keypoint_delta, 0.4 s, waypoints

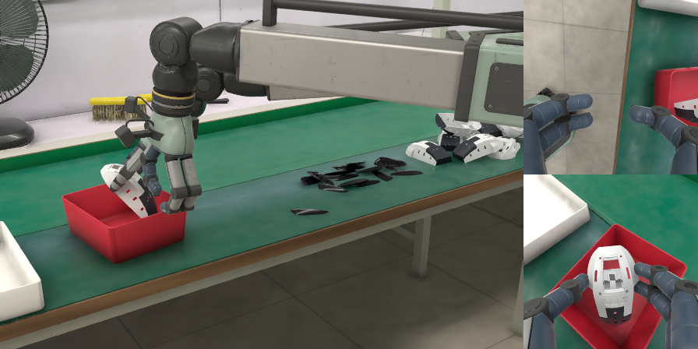R -249 428 1105, -65 75 13, 16 -3 99, 50, tips 0 -34 145, 12 35 146, -12 33 146. L -149 397 912, -15 99 5, -56 -12 82, 38, tips 0 28 129, 12 -27 131, -12 -27 131. Camera 1306, 0 36 93, 100 1 0

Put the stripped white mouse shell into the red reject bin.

R501543500502499514497500485t500526492i500481497m500482495 Lt500500500i500500500m500499500
